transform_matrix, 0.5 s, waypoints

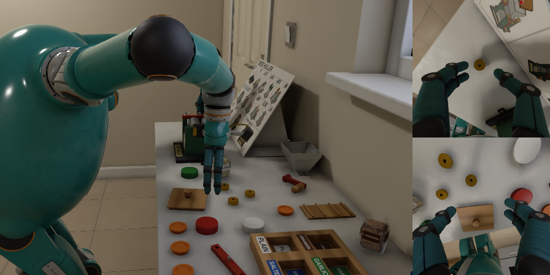R 323 -351 896, -1 0 -100, -58 -82 1, 88, tips 0 -56 146, 12 49 147, -12 51 147. L 621 231 871, 0 0 -100, 41 -91 0, 45, tips 0 32 145, 12 -31 147, -12 -30 147. Base. Camera -103 -1102 1284, 45 84 -32, 89 -46 2
right matrix: 0.817 -0.576 -0.008 0.323 -0.576 -0.817 -0.001 -0.351 -0.006 0.006 -1.000 0.896; gripper: 0.088; thumb: 0.000 -0.056 0.146; index: 0.012 0.049 0.147; middle: -0.012 0.051 0.147
left matrix: 0.912 0.410 0.001 0.621 0.410 -0.912 0.003 0.231 0.002 -0.003 -1.000 0.871; gripper: 0.045; thumb: 0.000 0.032 0.145; index: 0.012 -0.031 0.147; middle: -0.012 -0.030 0.147
base: 0.000 0.000 0.000

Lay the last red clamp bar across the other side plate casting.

right matrix: 0.313 -0.950 -0.013 0.266 -0.950 -0.313 0.002 -0.492 -0.006 0.011 -1.000 0.871; gripper: 0.052; thumb: 0.000 -0.040 0.139; index: 0.012 0.025 0.131; middle: -0.012 0.028 0.131
left matrix: 0.912 0.410 0.001 0.621 0.410 -0.912 0.004 0.231 0.002 -0.004 -1.000 0.871; index: 0.012 -0.031 0.146
